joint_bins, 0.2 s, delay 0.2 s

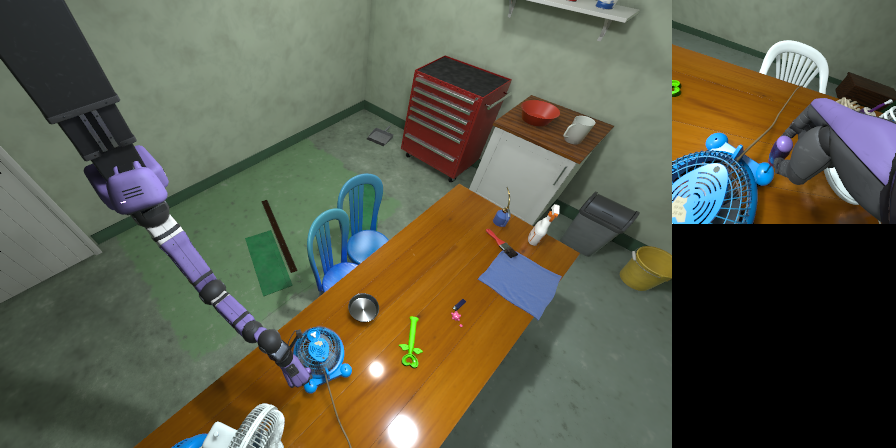R joints -5 27 77 -10 -67 36, 640 118 983, 0 33 -94, 97 -23 -8, 4, tips 8 28 122, 16 61 122, 7 32 70, -8 28 64, -17 31 56. Torso joints 409. Base. Camera 967 -40 2238, -48 44 -76, 68 73 0

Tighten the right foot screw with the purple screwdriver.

128 128 128 129 129 127 15 128 126 128 128 129 128 128 128 128 127 128 129 127 128 128 128 128 128 128
